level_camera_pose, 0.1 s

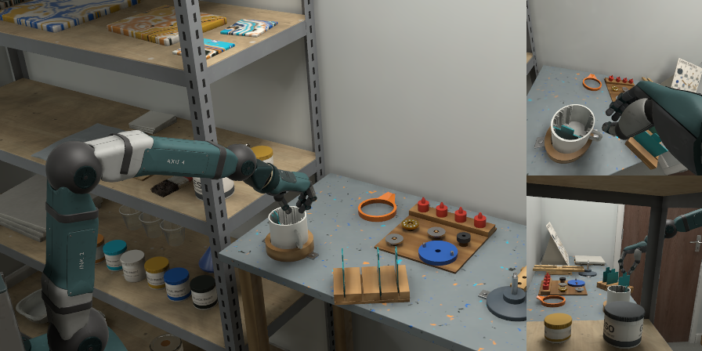R -18 922 1610, 0 94 34, 97 -8 24, 12, tips 15 33 124, 23 60 125, 6 60 125. Base. Camera 1074, -4 46 89, 100 10 0
R495731652500594534597492524012t500500500i500500500m500500500 B500500500

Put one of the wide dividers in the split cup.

R505731640504593536599492511012t500499500i500501500
